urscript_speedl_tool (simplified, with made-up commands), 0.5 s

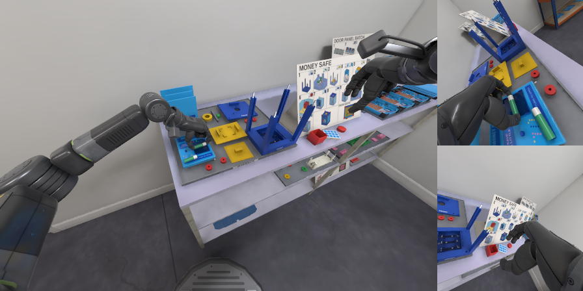R 348 198 346, 9 97 25, 33 -26 91, 44, tips 15 17 124, 23 76 125, 6 77 125, -10 40 66, -22 39 60. L -73 419 398, 3 100 1, -89 4 -46, 30, tips 16 -16 124, 15 -76 125, 6 -45 63, -10 -42 56, -22 -42 51. Base. Head 0 38. Camera 469, 0 73 68, 100 0 0

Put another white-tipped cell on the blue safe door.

right: speedl(in_tool([0.000, 0.000, 0.000, 0.00, 0.00, 0.00]), a=5)
right: rq_move(137)
right: set_thumb([0.000, 0.000, 0.000])
right: set_index([0.000, 0.000, 0.000])
right: set_middle([0.000, 0.000, 0.000])
right: set_ring([0.000, 0.000, 0.000])
right: set_little([0.000, 0.000, 0.000])
left: speedl(in_tool([0.000, 0.000, 0.000, 0.00, 0.00, 0.01]), a=5)
left: rq_move(158)
left: set_thumb([-0.001, 0.026, 0.001])
left: set_index([-0.001, -0.028, 0.002])
left: set_middle([0.000, 0.001, 0.002])
left: set_ring([0.000, 0.000, 0.000])
left: set_little([0.000, 0.000, 0.000])
set_base([0.000, 0.000, 0.000])
set_head([0.00, 0.00])
